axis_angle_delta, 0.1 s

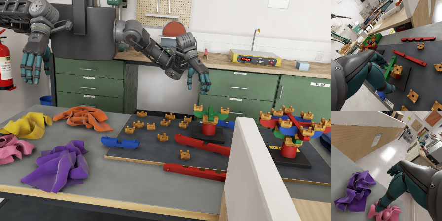R 636 5 305, 0 0 -100, 100 0 0, 96, tips 15 -12 123, 21 106 124, 4 106 125, -13 107 122. L 332 566 213, 0 2 -100, -76 -65 -2, 65, tips 15 -8 125, 24 -87 125, 6 -88 125, -10 -40 65. Base. Camera 1573 373 549, -94 5 -34, 2 100 7

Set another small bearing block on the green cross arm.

right position: 0.0 0.0 0.0
left position: -1.6 -2.0 -1.1; rotation: -0.04 0.03 -1.00 10.0; gripper: 7.0; thumb: 0.0 0.3 0.0; index: 0.0 -0.1 0.0; middle: 0.0 -0.2 0.0; ring: 0.0 0.0 0.1
base: 0.0 0.0 0.0
